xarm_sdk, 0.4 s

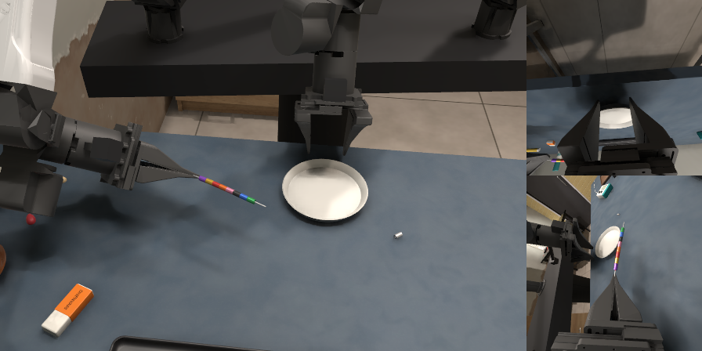R 442 -229 71, -15 86 -49, 65 -29 -70, 0. L 335 -36 20, 43 -4 -90, 11 99 1, 50. Camera 913 -154 525, -72 3 -70, 3 100 1
right.set_servo_cartesian([442.2, -228.5, 71.1, -125.0, -30.7, 29.9])
right.set_gripper_position(0)
left.set_servo_cartesian([334.7, -35.8, 19.7, 179.4, 25.7, 173.3])
left.set_gripper_position(567)

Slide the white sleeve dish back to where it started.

right.set_servo_cartesian([442.4, -228.6, 71.2, -125.0, -30.8, 29.9])
left.set_servo_cartesian([359.1, -40.0, 22.2, 179.9, 26.9, 174.0])
left.set_gripper_position(566)
